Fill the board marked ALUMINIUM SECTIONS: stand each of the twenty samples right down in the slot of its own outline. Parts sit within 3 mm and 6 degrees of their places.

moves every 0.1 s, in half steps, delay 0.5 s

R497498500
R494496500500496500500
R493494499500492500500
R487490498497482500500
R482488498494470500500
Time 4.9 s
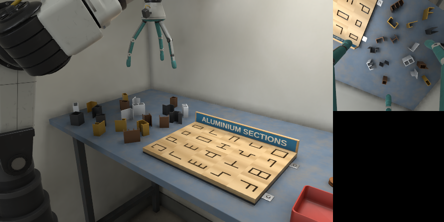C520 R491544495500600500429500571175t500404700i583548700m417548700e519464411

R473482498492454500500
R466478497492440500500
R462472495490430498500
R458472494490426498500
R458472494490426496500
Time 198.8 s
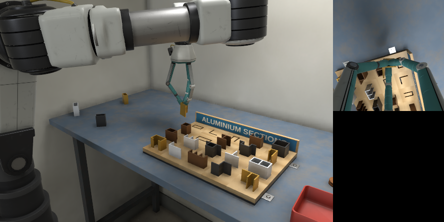C520 R519576474501600500600499503000t500495699i505502699m493504700e536503389

R513536493
R503524497
R497512497
hold
Rt500507498m512490494
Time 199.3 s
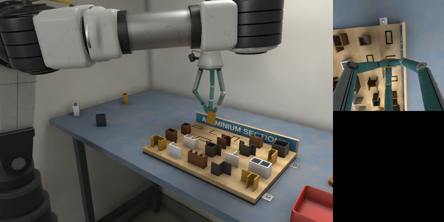C520 R538580462502600499598499522000t500495699i505502699m493504700e537504374

hold
hold
R496502507497496497500
R494508511494494494500
R493512513
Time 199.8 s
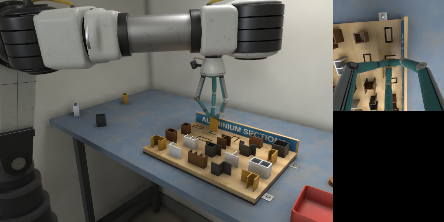C520 R539585461502600499597498523000t500495699i505502699m492504700e537507373

R494510508496498496500
R497508503
R497506500
R497506500
R497506500
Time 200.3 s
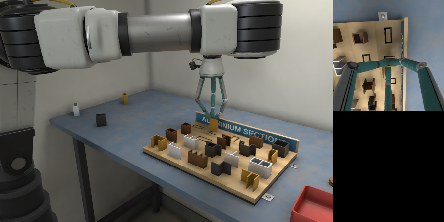C520 R539586463504600497597497525000t500494699i505502699m492504700e538507375

R497508500
R497510500
R497510500
R497510500
R497508500
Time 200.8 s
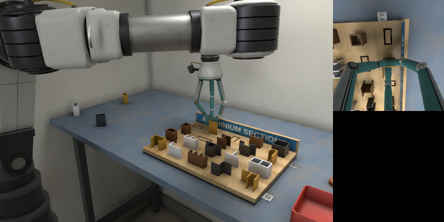C520 R539588463505600496597496526000t500494699i505502699m492504700e538507377

hold
R497502500
hold
hold
hold
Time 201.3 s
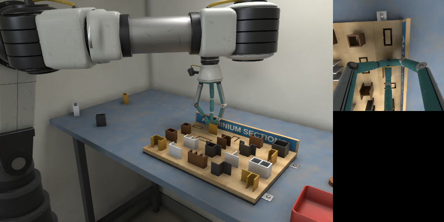C520 R539591463505600496597496526000t500494699i505502699m492504700e538508377

Rt500504499i495498498m506496498
R497500500t500499500i500500501m500500501
Ri501500500m499500500
Rt500498500i501501500m499500500
Rt500498500i502501499m499501499
R497496500t500497500i502502500m498501500
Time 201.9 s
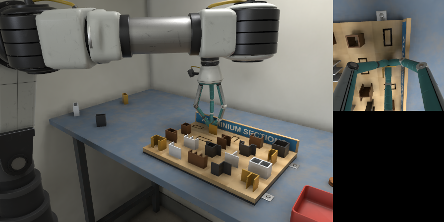C520 R539592463505600496597496526000t500494699i505502699m492504700e538509377

R496486501t500494500i505503500m496503499
R493474501500502500500i504503501m497502500
R479460504500510500500i503502500m499501500
R460454508501522501500
R431462518501540501500i501501500
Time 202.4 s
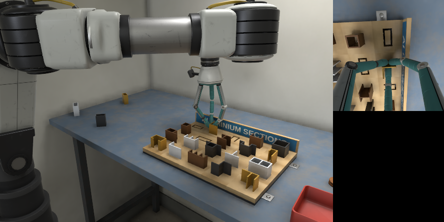C520 R539592463505600496597496526006t500491700i507503699m490505700e538509377

R406476525501558501500e498488535
R377490531501576501500e497492548
R358496535501588501500e494496562
R344496538501594501500e491500573
R340498539501598501500e488502579
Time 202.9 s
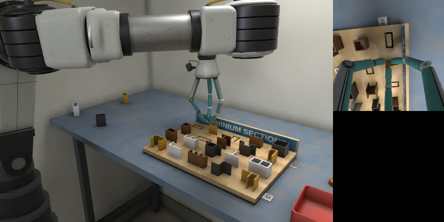C520 R535586464504600496598497518016t500486700i512506699m487507700e538507378

R340498539503600500500e482500588
R340498539503600500500e475500595
R338498538503600500500e468500602
R338498538503600500500e461498606
R338498538503600500500e452494608
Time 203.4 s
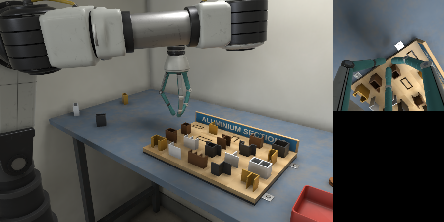C520 R507584471501600496591497460016t500486700i512507700m487507700e537505390

R340498537503600500500e441496614
R344498535501596499500
R355500533501590499500
R380498529501576499500
R404498522501562499500
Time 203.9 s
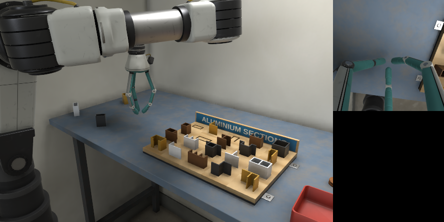C520 R472584481499600498540498408016t500486700i512507700m487507700e530504412

R436500515503542500500
R462502510503524500500
hold
R492500500500504500500
hold
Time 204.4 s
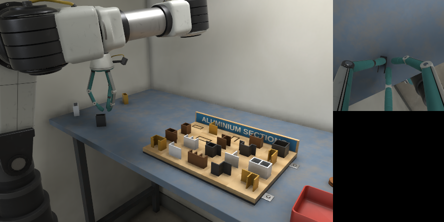C520 R442584488500600499475499403016t500486700i512507700m487507700e516503437

hold
hold
R497502500t500498500i502501500m498501500
R499508501t500492500i507504500m493504500
R499518501t500491500i508505500m492504500
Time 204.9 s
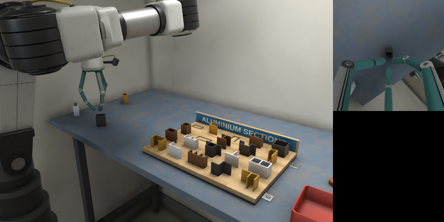C520 R435585490500600500461500408016t500486700i512507700m487507700e510503443

R497526500
R497532500
R497534500
R497528500
R497518500
R497508500
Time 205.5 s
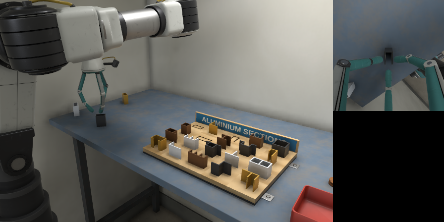C520 R435587490500600500461500408032t500477700i519511700m480511700e510504444

hold
hold
hold
Rt500503500i497498500m503498500
Rt500505500i495497500m505497500
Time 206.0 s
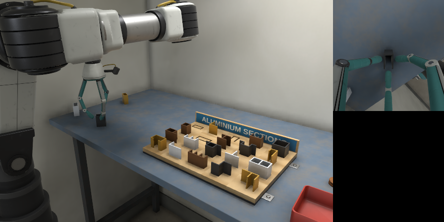C520 R435593490500600500461500408035t500476700i521512700m479512700e510507444

Rt500505500m505497500
Rt500505500i495497500m505497500
Rt500501500i499500500m505497500
Rm505497500
Rm505497499
Rm505497500
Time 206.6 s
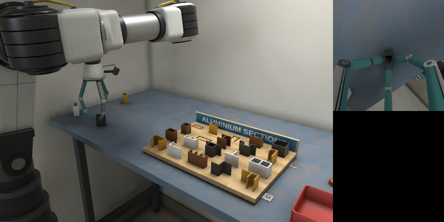C520 R435593490500600500461500408027t500480700i517510700m483509700e510507444

Rm505498500
Rm504498500
Rm505498500
Rt500505498i494496498m505497498
Rt500510497i489493496m508495496
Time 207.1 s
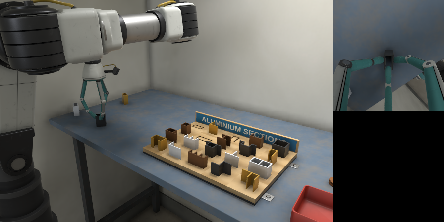C520 R435593490500600500461500408020t500481700i516510700m491505699e510507444

Ri489492496m507496496
Ri491491496
Ri492489496
hold
Ri493489497
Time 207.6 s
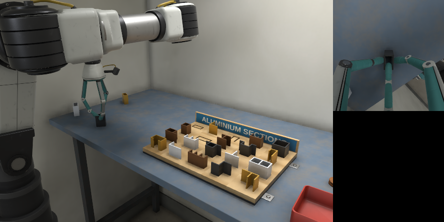C520 R435593490500600500461500408012t500483699i515510700m499501698e510507444

hold
hold
R497490500
R500476500500498500500i493488496
R506454497
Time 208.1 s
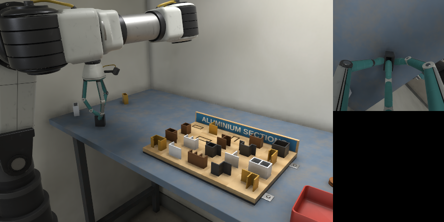C520 R435593490500600500461500408013t500484699i513511699m504498695e510507444

R516438493500496500500
R534428486500492500500
R557428478500488500500
R588444467499482499500
R614464459499478499500
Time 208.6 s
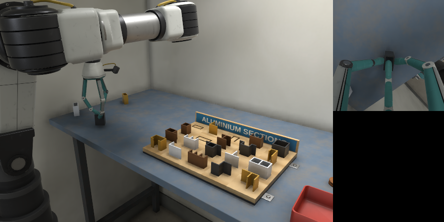C520 R435591490500600500461500408013t500484699i513511699m504498695e510507444

R632482452499474499500
R641492449499472499500e572502373
R643496446499472499500i493488497e564506368
R643498446499472499500e554508366
R643498446500472497500e545508363
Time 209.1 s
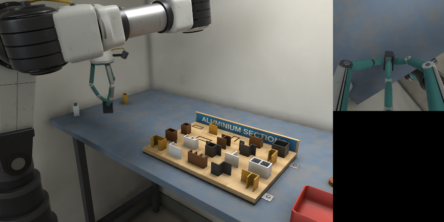C520 R447577486500600500469500405013t500484699i513511699m504498695e517500435

R645500448500470497500
R646498446500470497500
R646498446500470497500
R646498446500472497500
R645498448500472497500
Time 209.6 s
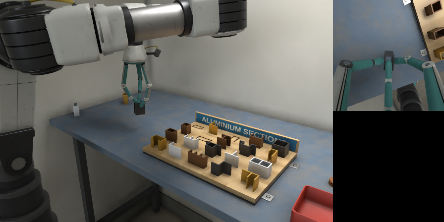C520 R479576474500600500489500401013t500484699i514510700m504498695e532500407

R645496448500470497500e500506405
R645496448500470497500e495500418
R642496448500470497500i492488496
R636498450500472497500
R619502456500476497500
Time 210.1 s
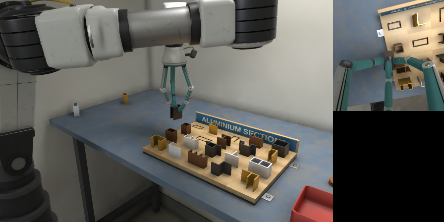C520 R511576462501600501511501401013t500484699i514510700m504498695e537503380

R599506464500480497500
R570514474500486497500
R545522483500490497500
R521524490
R507520496
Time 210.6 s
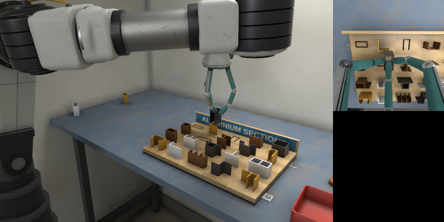C520 R542576451501600501532501405013t500484699i514510700m504498695e536504362

R500510500
R497504500
hold
R497498500
hold
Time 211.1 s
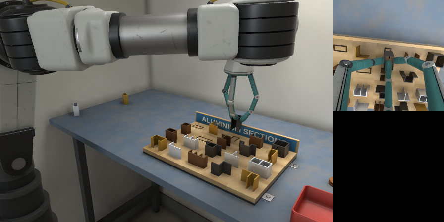C520 R556581446502600501540500409013t500484699i514510700m504498695e536506358

R496498501
R493506504499506499500
R490516507497512497500
R491522508497512497500
R494522506499508499500
R496520501
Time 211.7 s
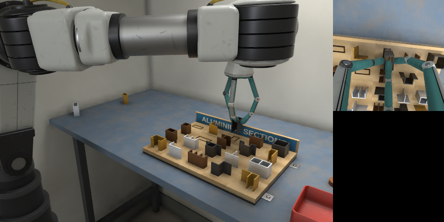C520 R556582446503600501540500409013t500484699i514510700m504498695e536507358

R497516500500502500500
R497512500
R497510500
R497510500
R497510500
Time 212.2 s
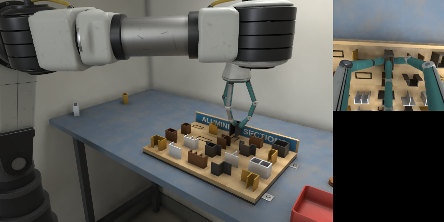C520 R555586447504600500535499406013t500484699i514510700m504498695e536508360

R497510500
R497508500
R497506500
R497504500
hold
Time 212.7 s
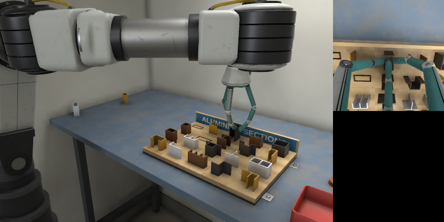C520 R555589447504600500534499406013t500484699i514510700m504498695e536509360

hold
hold
R496498501t500505499i494491497
Rt500502500i498497499
Rt500499500i501500500m499500500
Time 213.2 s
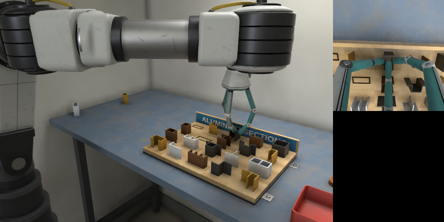C520 R555592447504600500534499406013t500484699i514510700m504498695e536510360

R497500500i501501500m499501500
Rt500498500i502500500m498501500
R497496500t500498500i502500500m497502500
R497486500t500494500i505502500m492505501
R493474501t500489500i509504500m480511503
R483462505500502500500t500489500i509504499m477513503
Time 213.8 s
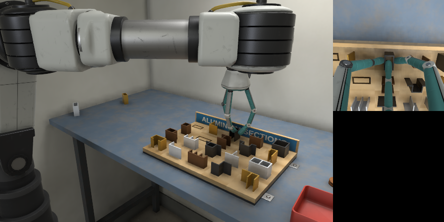C520 R555592447504600500534499406015t500482699i515511700m504498695e536510360

R467456515t500495500i505502499m482510502
R443464528500506500500t500501500i501500500e503482520
R419476540500508500500t500501500m496502501
R393488551499512501500
R375494561499514501500
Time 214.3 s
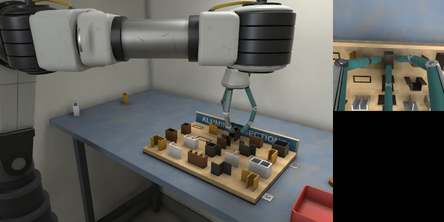C520 R555590447503600500534499406033t500472700i523514700m489507698e536510360

R364496567499514501500
R358498569500514500500
R356498568501514501500e498496589
R355498569501516501500e492494600
R356498568500516503500e488496605
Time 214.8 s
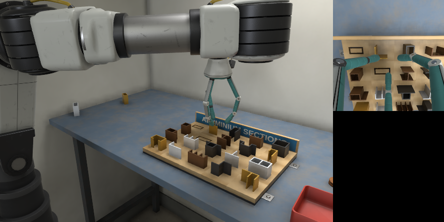C520 R540584455503600499528499404046t500470699i526515700m475514699e537507365

R355498569500516503500e479498616
R358498569500516503500
R358496569501516501500
R356498568501514501500
R356498568501514501500
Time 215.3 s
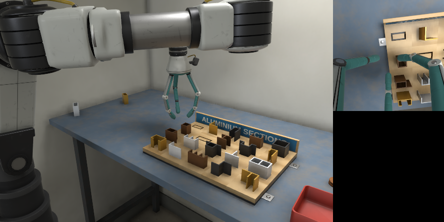C520 R509584470503600499518499402047t500470699i526515700m475514700e537506385

R355498569501514501500
R356498571501516501500
R356498568501516501500
R358498569501516501500
R358498569501514501500
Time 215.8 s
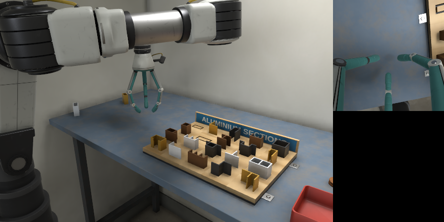C520 R479584486502600499506499400047t500470699i526515700m475514700e530505412

R358498569501514501500
R357498568501516501500
R358498567503516500500
R364498564503514500500
R375498558503512500500
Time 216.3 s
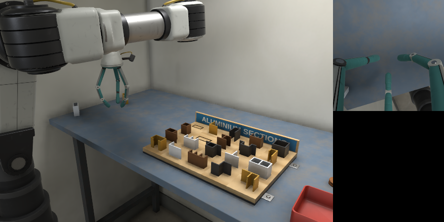C520 R448584501501600499494499400047t500470699i526515700m475514700e514506439

R396498549501510501500
R419500537501508501500
R449502525501506501500
R469502514
hold
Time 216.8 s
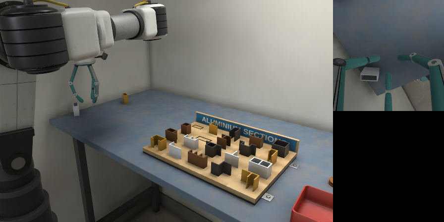C520 R418584516501600499483499401047t500470699i526515700m475514700e489507460

hold
hold
hold
hold
hold
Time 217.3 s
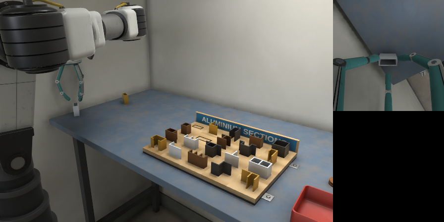C520 R404585524500600499478499402047t500470699i526515700m475514700e473508467

hold
R501498499
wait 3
R499502499
R499508499
R499518499503502500500
R499526499
R500532497
R500534497500500500500
